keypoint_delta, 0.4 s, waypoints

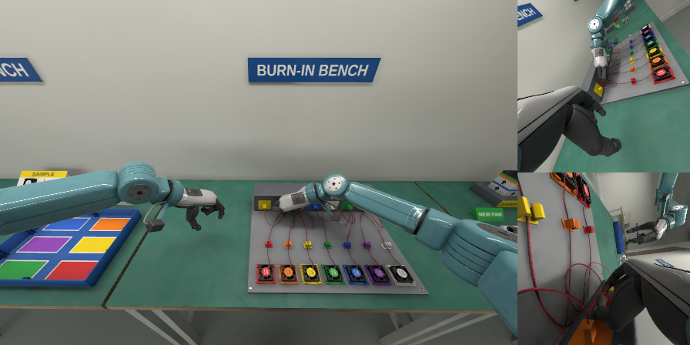R 81 488 434, -26 82 52, -95 -12 -29, 0, tips 20 36 105, 19 56 108, 7 45 63. L -146 418 322, 3 100 2, -82 4 -57, 34, tips 15 -13 124, 15 -81 125, 6 -44 74. Base. Head 0 37. Camera 516, 0 60 80, 100 0 0

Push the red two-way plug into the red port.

R505499513495499499496499498t500520488i504479485m500500500 L500501502504500501496500496t500499500i500500500m500500500 B500500500
